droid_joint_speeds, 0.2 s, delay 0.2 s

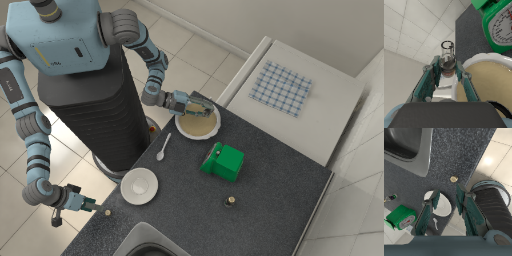R joints 56 -15 49 13 -95 -138, 550 -2 116, 11 39 -91, -44 -81 -40, 36. L joints -18 17 136 -54 -97 11, 260 463 151, 25 91 -33, 50 -41 -76, 32. Torso joints 450. Camera 757 306 1106, -41 8 -91, 18 98 1

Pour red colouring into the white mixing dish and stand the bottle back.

[0.01, 0.00, -0.03, 0.01, 0.02, 0.00, 0.70, 0.76, 0.00, -0.35, 0.38, -0.04, -0.11, 1.00, 0.000]
